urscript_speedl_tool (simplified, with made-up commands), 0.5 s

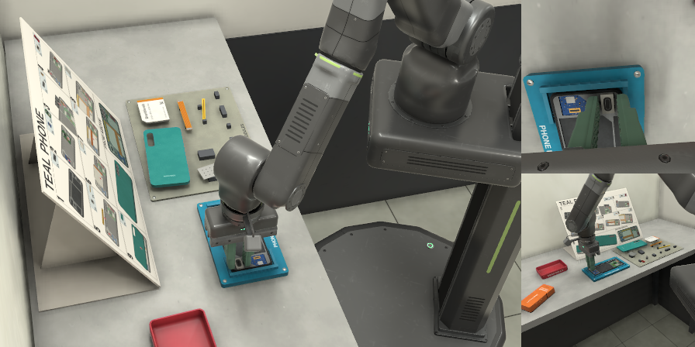R 25 1037 830, 0 100 0, -96 0 -29, 17. Camera 1060, 4 71 71, 100 -6 0

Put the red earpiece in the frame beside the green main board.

speedl(in_tool([0.000, 0.000, -0.014, 0.00, 0.00, 0.00]), a=5)
rq_move(215)
